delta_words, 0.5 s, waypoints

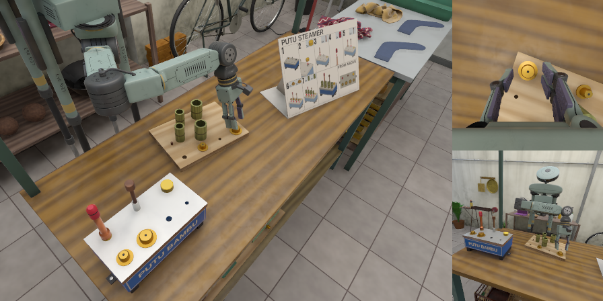R 84 705 777, 26 95 -16, -52 0 -85, 54. Base. Camera 781, 5 75 66, 100 -7 0

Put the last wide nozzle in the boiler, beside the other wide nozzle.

R down 29 close 28 B501499500
